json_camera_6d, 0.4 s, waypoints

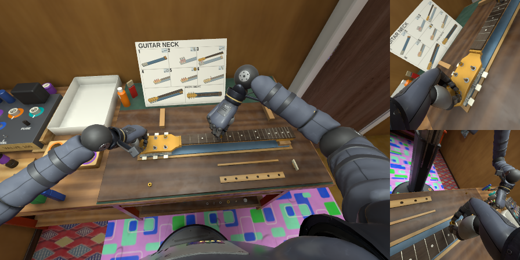R 95 20 625, 0 59 81, -71 57 -41, 1, tips 15 35 124, 16 57 125, 7 46 63, -10 43 55, -22 42 51. L -204 65 656, -1 59 81, -43 73 -54, 1, tips 16 -35 124, 16 -57 126, 6 -45 63, -10 -43 56, -22 -42 51. Base. Head -9 54. Camera 1492, 0 -59 -81
{"right": {"position": [0.095, 0.020, 0.625], "rotation": [0.701, 0.575, -0.423, -0.714, 0.566, -0.412], "gripper": 0.001, "thumb": [0.015, 0.035, 0.124], "index": [0.016, 0.057, 0.125], "middle": [0.007, 0.046, 0.063], "ring": [-0.010, 0.043, 0.055], "little": [-0.022, 0.042, 0.051]}, "left": {"position": [-0.204, 0.065, 0.656], "rotation": [0.903, 0.353, -0.246, -0.430, 0.727, -0.535], "gripper": 0.001, "thumb": [0.016, -0.035, 0.124], "index": [0.016, -0.057, 0.126], "middle": [0.006, -0.045, 0.063], "ring": [-0.010, -0.043, 0.056], "little": [-0.022, -0.042, 0.051]}, "base": [0.000, 0.000, 0.000], "head": [-0.157, 0.943]}

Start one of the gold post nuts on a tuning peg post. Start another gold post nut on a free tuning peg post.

{"right": {"position": [0.095, 0.019, 0.625], "rotation": [0.701, 0.575, -0.423, -0.714, 0.566, -0.412], "gripper": 0.000, "thumb": [0.017, 0.046, 0.121], "index": [0.018, 0.047, 0.122], "middle": [0.007, 0.046, 0.063], "ring": [-0.010, 0.044, 0.055], "little": [-0.022, 0.042, 0.050]}, "left": {"position": [-0.203, 0.067, 0.657], "rotation": [0.392, 0.742, -0.544, -0.920, 0.316, -0.232], "gripper": 0.000, "thumb": [0.017, -0.051, 0.118], "index": [0.019, -0.042, 0.120], "middle": [0.006, -0.045, 0.063], "ring": [-0.011, -0.043, 0.055], "little": [-0.021, -0.041, 0.051]}, "base": [0.000, 0.000, 0.000], "head": [-0.156, 0.943]}
